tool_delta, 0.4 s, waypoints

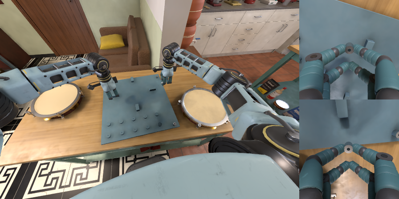R 107 492 495, -1 100 0, -14 0 99, 9, tips 18 -13 130, 19 12 130, -19 6 128, -19 -5 128. L -212 468 362, 0 100 1, -46 -1 89, 9, tips 18 13 130, 19 -12 130, -19 -6 128, -19 5 128. Base. Head -18 54. Camera 553, 0 82 58, 100 0 0

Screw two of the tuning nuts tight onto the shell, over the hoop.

R437469466501500477491t500513494i500479490m500484491r500516491 L413448490500501390491t500488495i500518491m500512493r500488493 B500500500
